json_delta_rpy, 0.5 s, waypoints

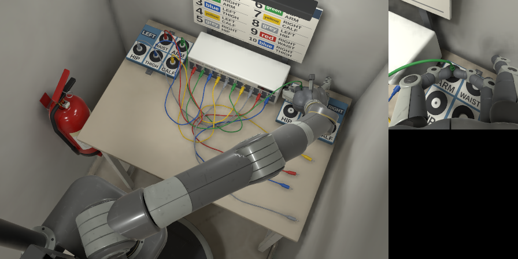R 838 -204 67, 62 39 -68, 53 -85 -1, 3, tips 0 -16 160, 30 95 176, 0 11 161, -30 95 176. Base. Camera 61 -271 1470, 29 21 -93, 52 -85 -3

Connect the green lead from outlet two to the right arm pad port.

{"arm": {"position": {"x": -0.2, "y": 1.1, "z": -4.9}, "rotation": {"roll": -1.4, "pitch": -1.0, "yaw": 0.1}, "grip": 0.00, "thumb": {"thumb_x": 0.0, "thumb_y": 17.9, "thumb_z": -12.9}, "index": {"index_x": 0.0, "index_y": 0.8, "index_z": -1.0}, "middle": {"middle_x": 0.0, "middle_y": -24.0, "middle_z": -16.0}, "ring": {"ring_x": 0.0, "ring_y": 0.5, "ring_z": -0.1}}}
